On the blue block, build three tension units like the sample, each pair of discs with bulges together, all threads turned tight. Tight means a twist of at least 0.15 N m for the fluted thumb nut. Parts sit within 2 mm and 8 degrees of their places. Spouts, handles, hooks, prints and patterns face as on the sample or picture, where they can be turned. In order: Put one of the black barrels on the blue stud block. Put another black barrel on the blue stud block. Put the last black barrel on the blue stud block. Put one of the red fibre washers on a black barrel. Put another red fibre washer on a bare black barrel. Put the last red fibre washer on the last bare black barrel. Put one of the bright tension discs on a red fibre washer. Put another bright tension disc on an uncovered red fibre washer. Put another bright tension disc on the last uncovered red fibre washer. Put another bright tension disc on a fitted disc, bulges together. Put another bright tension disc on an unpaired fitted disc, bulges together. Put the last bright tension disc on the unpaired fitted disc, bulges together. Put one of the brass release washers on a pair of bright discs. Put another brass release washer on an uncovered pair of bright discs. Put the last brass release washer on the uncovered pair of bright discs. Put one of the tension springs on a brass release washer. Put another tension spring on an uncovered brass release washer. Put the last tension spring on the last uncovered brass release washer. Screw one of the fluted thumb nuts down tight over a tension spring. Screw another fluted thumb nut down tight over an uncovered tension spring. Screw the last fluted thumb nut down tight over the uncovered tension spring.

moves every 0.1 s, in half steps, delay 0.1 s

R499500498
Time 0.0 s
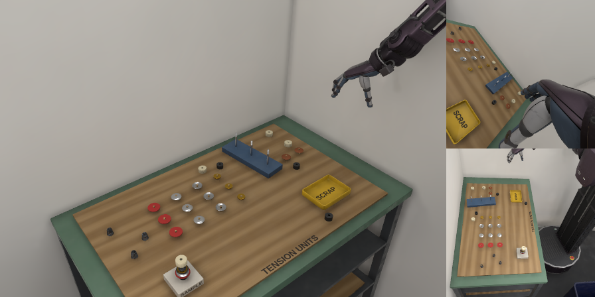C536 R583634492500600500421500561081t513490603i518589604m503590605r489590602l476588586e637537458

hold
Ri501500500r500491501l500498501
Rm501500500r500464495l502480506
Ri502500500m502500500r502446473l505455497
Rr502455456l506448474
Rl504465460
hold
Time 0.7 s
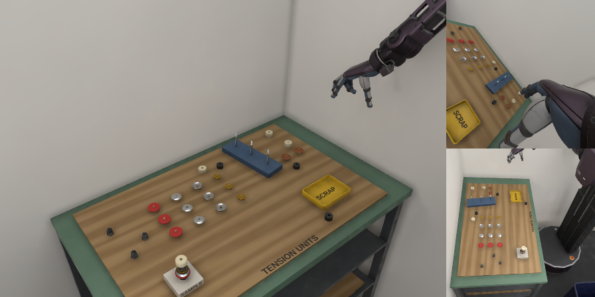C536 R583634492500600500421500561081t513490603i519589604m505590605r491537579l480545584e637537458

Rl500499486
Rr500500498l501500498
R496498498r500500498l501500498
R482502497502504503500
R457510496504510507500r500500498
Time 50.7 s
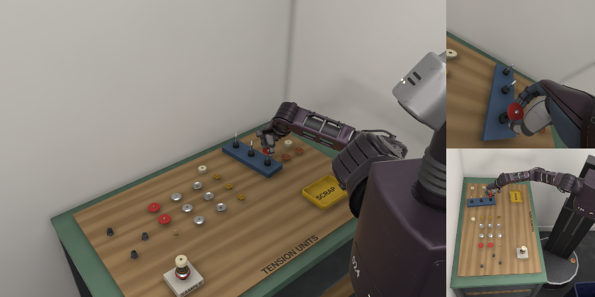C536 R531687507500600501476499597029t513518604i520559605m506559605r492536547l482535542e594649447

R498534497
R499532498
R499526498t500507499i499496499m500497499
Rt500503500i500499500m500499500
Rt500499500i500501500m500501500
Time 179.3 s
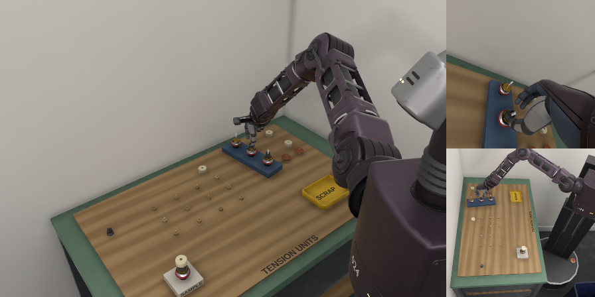C536 R518683519499600500485500599026t512520605i520559605m505559605r491535550l482534546e557591464

R434488447500482500500r500498503l500500501
R419506433500480500500l500500501
R411510428500478500500r500500502
R410510426500478500500l501500501
R409508425500478500500
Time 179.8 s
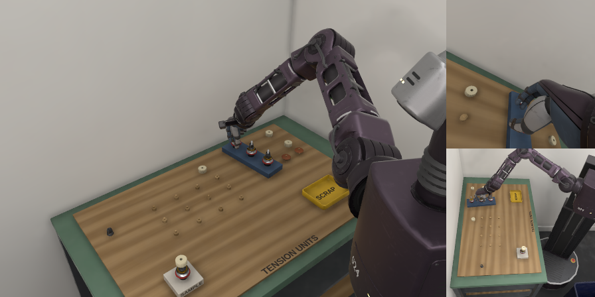C536 R502680506500600500469499595025t512520605i520558605m505558605r491533554l481534549e556590464

R408510423500478500500
R406510424500478500500l500500501
R407510426498478501500
R408508427498478501500l500499501
R410508426500478500500
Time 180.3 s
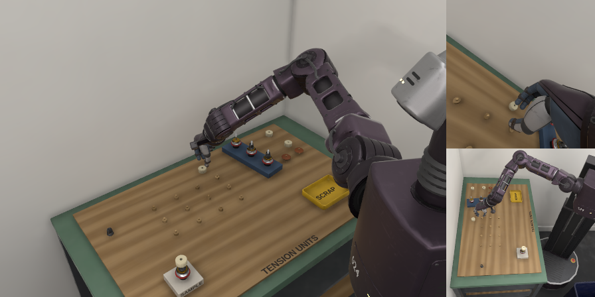C536 R479682488500600500452500587025t512520605i520558605m505558605r492534555l482533550e549603465

R410510426501478502500
R409510425501478502500
R409510425500478500500
R409508425500478500500
R409510425501478502500
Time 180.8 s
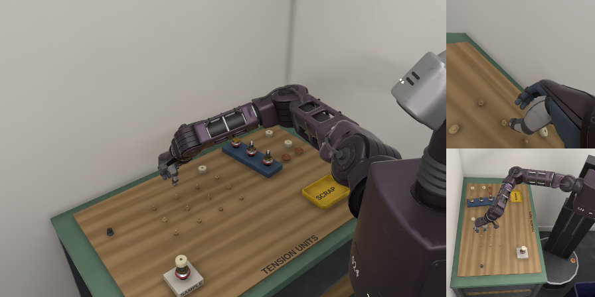C536 R456685469500600500436500577025t512520605i520558605m505558605r492534555l482533550e537624462

R409510425501478502500
R410510426501478502500
R410508426500478500500
R411510428500478500500
R422516435501480502500
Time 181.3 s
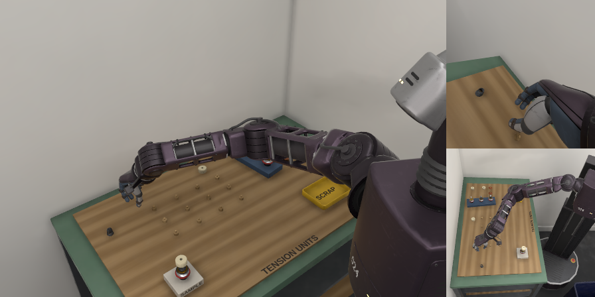C536 R432687450500600500422500563025t512520605i520558605m505558605r492534555l482533550e518638448

R439524446501482502500
R463528466501486502500
R482528483499488503500
R495518496
hold
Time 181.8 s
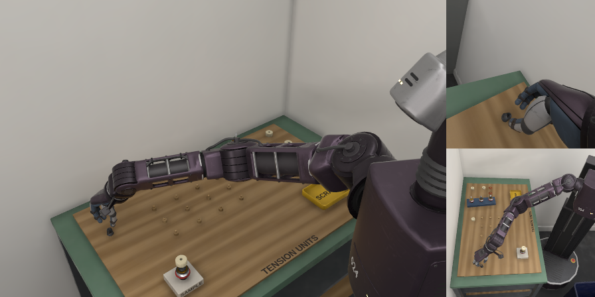C536 R418693439500600500414500551025t512520605i520558605m505558605r492534555l482533550e506643435

R502498499500500500500
hold
R503498498
R504504500e500496504
R506512501
R504518500
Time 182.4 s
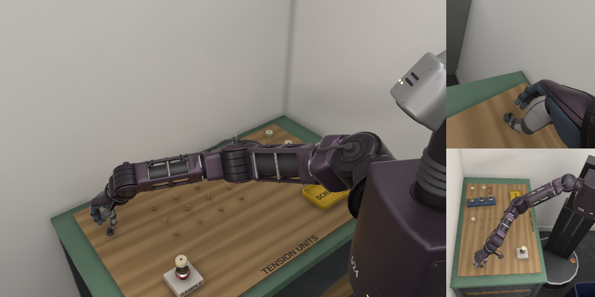C536 R418695439500600500413500550025t512520605i520558605m505558605r492534555l482533550e506643435

R503526498
R503526498
R503520498502500499500
R502512499t500506500i500495500m500495500
R502506499
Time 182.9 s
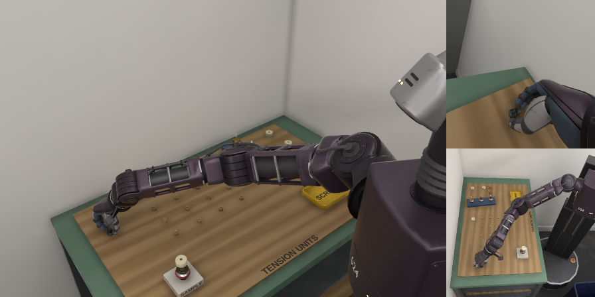C536 R419701439500600500413500550025t512520605i520558605m505558605r492534555l482533550e506644434

R502502499i500495500m500495500
R503502498t500505500i500494500m500495500
Rt500505500i500495500m500495500
Rt500505500i500494500m500495500
Rt501503499i500498499m500499499
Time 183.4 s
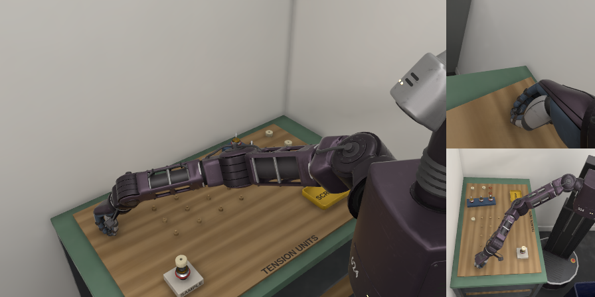C536 R419702439500600500413500550012t512527605i520551606m505551606r492534555l482533550e506645433

Rt501508497i499496498m500498498r500500499l500500499
Rt502513495i499495497m500496497r500500497l501500498
Ri499494498m500496498
Rt501511497l501501498
Ri499493498r500500498l501500498
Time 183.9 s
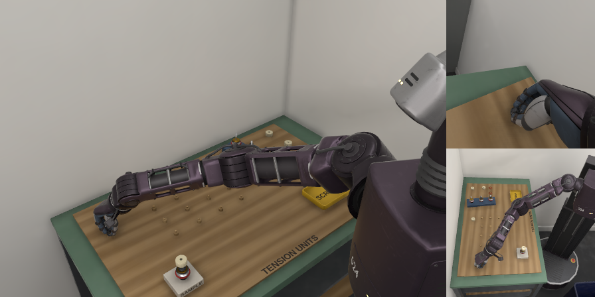C536 R419702439501600500413500550009t513529604i520551605m505550605r492534553l482533549e506645433

Rr500500498
Rr500500498l500500498
R504496500
Rr500500498l500500498
hold
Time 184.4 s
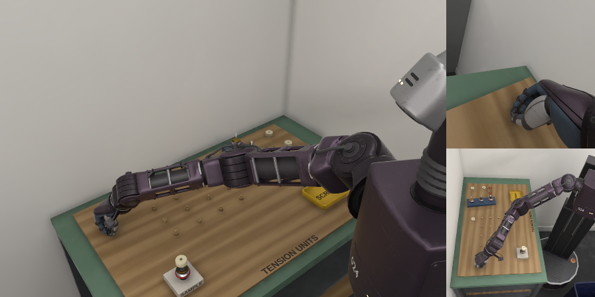C536 R419702439500600500413500550009t512529605i520551606m505550605r492533551l482533546e506645433

hold
R502488499r500501498l500501499
R502476499501500502500
R502462499
R502458499
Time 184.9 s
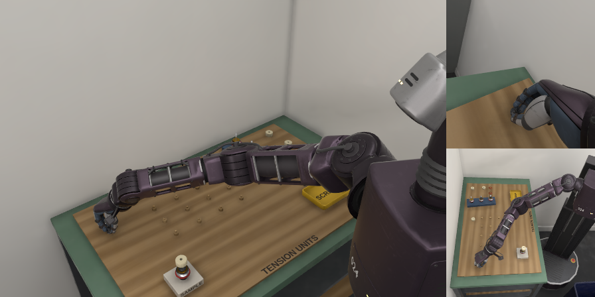C536 R419699440500600501413500550009t513529605i520551606m505550605r492534548l482534544e507644434

R502464496r500501499l500501499
R502474496
R502486499
hold
Ri498493498r499501500
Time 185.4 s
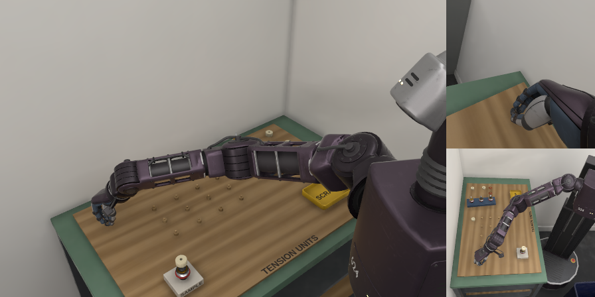C536 R419693440500600501413499550009t512529605i520551606m505550605r492535547l482535543e507642437

hold
hold
B498498496
B493494484
R504498500498500501500 B486488466
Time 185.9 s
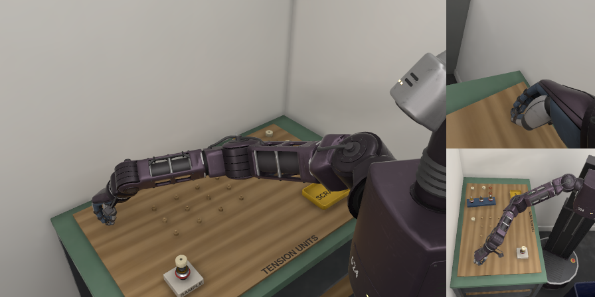C536 R420693441500600501414499550009t512528605i520551606m505550605r491536547l482535543e507642437

B480482449
B475478438
B471476432
B471476431
B474478437
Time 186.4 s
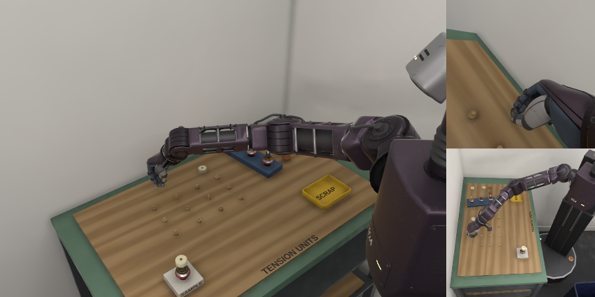C536 R453693483500600500425500567009t512528605i520551606m505550605r491536547l482535543e535642460

B479482448
B484487463
B492494481
R495498496502500499500
R495500496
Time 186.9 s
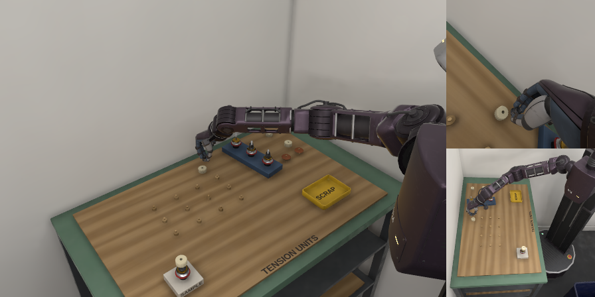C536 R481692508499600500435499576009t512528605i520551606m505550605r491536547l482535543e562642475

hold
hold
hold
hold
hold
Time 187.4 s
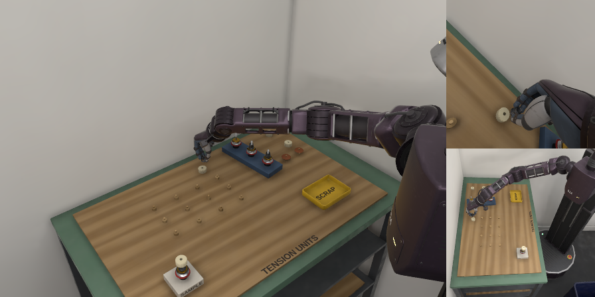C536 R480693507500600501435499576009t512528605i520551606m505550605r491536547l482535543e562642474

R512488509
R528478523
R550462542m500497499
R562452556
R573446565
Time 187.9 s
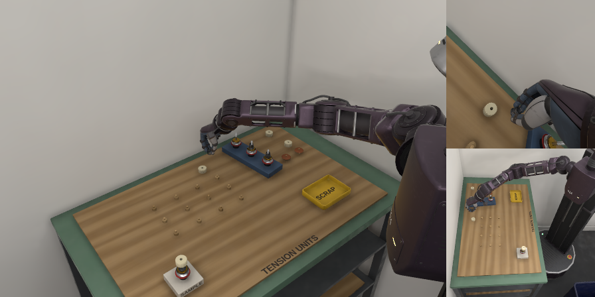C536 R486688513500600501435499576010t512528605i520551606m505550605r491536547l482535543e567640478

R575448569
R573464565
R563482557
R545502538
R528512523
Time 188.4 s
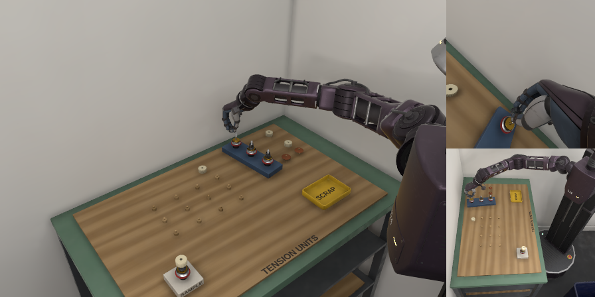C536 R504679530500600501435499576010t512529605i520551606m505550605r491536547l482535543e581632485

R512512509
hold
hold
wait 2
Rt502512496i499491497m500496499
R502500496t502514495i499490497m500495499
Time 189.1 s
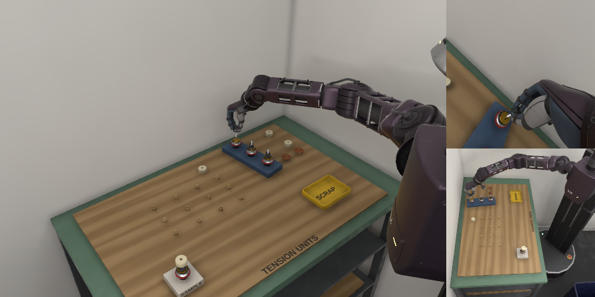C536 R506681532500600501435499576010t512529605i520551606m505550605r491536547l482535543e583632485

R502502496m500495498
R502506496499500498500t502515495
R501508497
R501510497
R501510497
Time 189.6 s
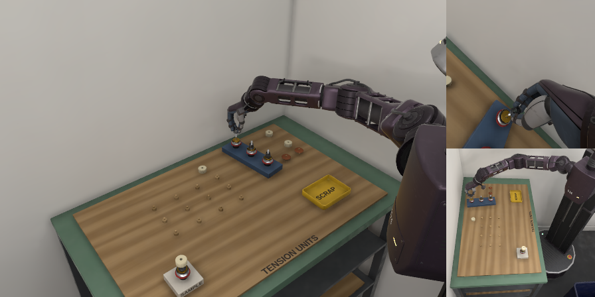C536 R506683532500600500435500576009t512529604i521551606m506550605r491536547l482535543e582633485

hold
hold
hold
R501510497
R501522497
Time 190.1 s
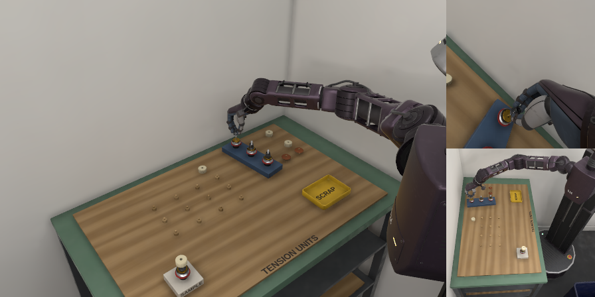C536 R506684532500600500435500576009t512529604i521551606m506550605r491536547l482535543e582633485

R501530497
R502524499t502511496i498493497m499496498
R501512497t501504499i499497499m500499499
Rt500499500i500501500m500501500
R501496497t500497500i500503500m501503500
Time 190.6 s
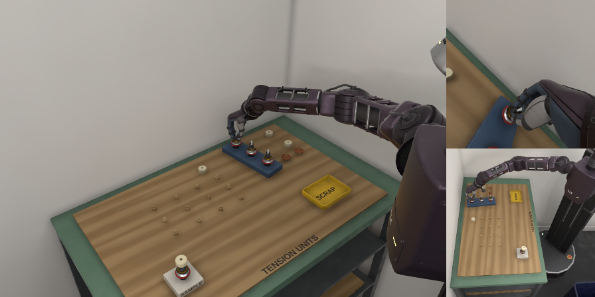C536 R506690532500600500435500576010t512528605i520551606m505550605r491536547l482535543e581635484

R501492497t500499500i500501500m500501500
R501480497500498500500t500498500i500503500m500503500
R501464497500496500500t500491500i500509500m500509500r500500501l500500501
R495448491500494500500t500490500i500510500m500510500r500499504l500499503
R485444483500494500500r500499503
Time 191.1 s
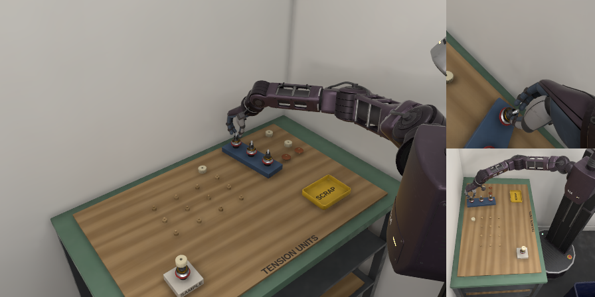C536 R506685532500600500434500575022t512522605i520558606m506557605r491536548l481535543e582634484

R466464467500492500500r500499505l501499504
R447490448500488500500l500500503
R431514434500486500500i500500499r500500503e458516486
R426528430500486500500e450522479
R425536428500486500500r500500502l501500501e444526474
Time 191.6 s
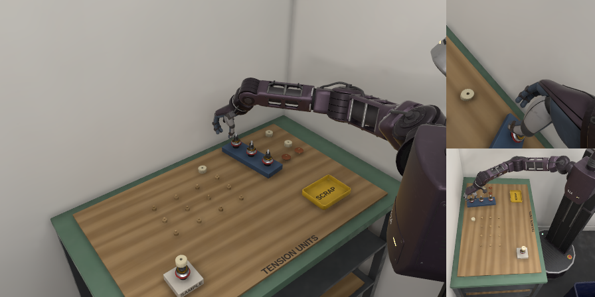C536 R494681521501600500427500569034t512516605i520563605m506562605r491534553l481534548e577634483

R429538431500486500500
R439542439501488502500
R455544453501490502500r500499501
R473540472501492502500l500499501
R489530486500494500500
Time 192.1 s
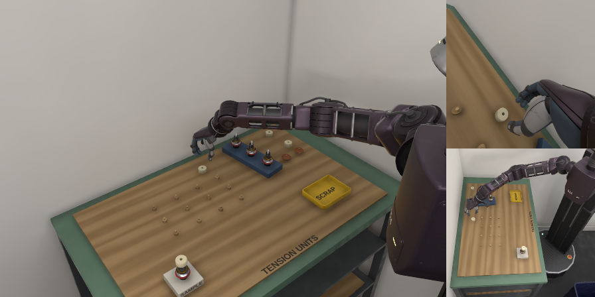C536 R479692506500600500421500561034t512516605i520563605m506562605r491534555l482534549e564640476

R499516494
hold
hold
hold
R502512499
R502528499
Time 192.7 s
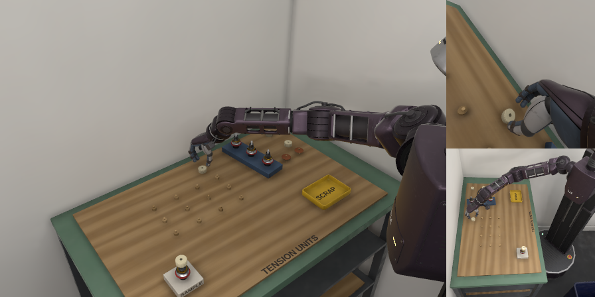C536 R478695505500600500419500559034t512516605i520563605m506562605r491533556l482533550e562642474

R501534497
R501528497501500502500t501505500i500496500m500495500
R501516497
R502506499t500505500
R502502499t500505500i500496500m500495500
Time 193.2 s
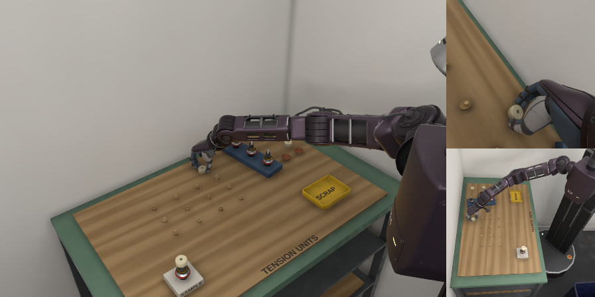C536 R478702505500600500419500559026t513520605i520560605m506558605r491533556l482533550e561645472

Rt500504500m500495500
R501500497t500504500i500496500
Rt500499500i500496501m499501500
hold
Rt500505499i499500500m500497499
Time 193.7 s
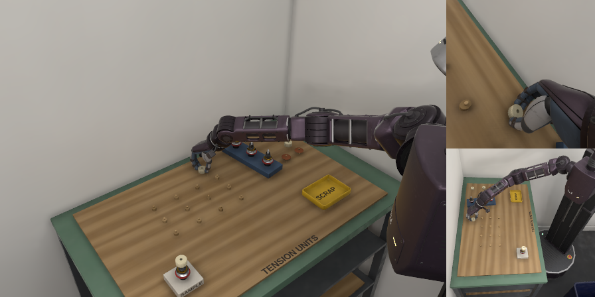C536 R478702505500600500419500559022t513522605i521556606m505556606r491533556l482533550e561645472

Rt501512497i499499498m500494498r500500498l501500498
Rt501509498i499500499m500495499
Rt501506498i500498499m500497499r500500497
Rt500506499i499496500m500496499l500500498
Rt500507498i499496499r500500498
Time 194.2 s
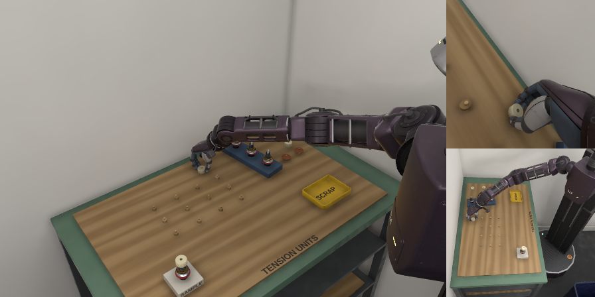C536 R478702506500600500419500559020t513524604i520557605m505555605r491533553l482533548e561645472

Rr500500498l500500498
Rt500508498r500500498l501501498
Rr500500498
Rr500501498l500501498
Rm500495498r500501498
R502496499t501509498i500496499
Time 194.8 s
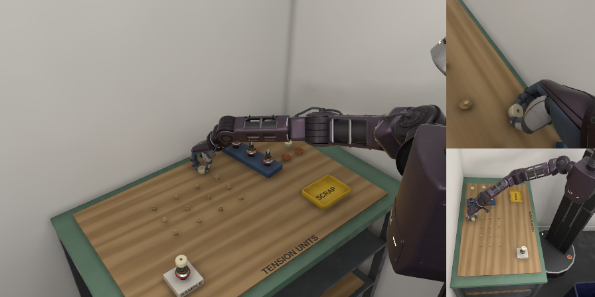C536 R478702506500600500419500559019t512524604i519556605m505555605r492534550l482534545e561645472

R502480499500502500500r500501498l500501499
R507460503500508500500
R522442517500512500500l500501499
R543432535500516500500r500501499
R560432552500518500500t501510497
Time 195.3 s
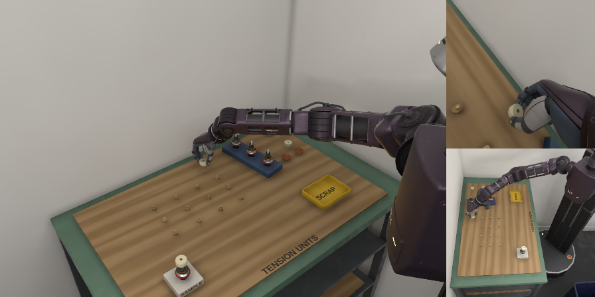C536 R481694508500600500423500564019t513524604i520556605m506554605r492535548l482535543e563643475

R571438562500520500500m499495498
R574444567500520500500r500501499
R574450567500520500500t501510498i499495499
R568466561500520500500e544468522
R561486554500518500500
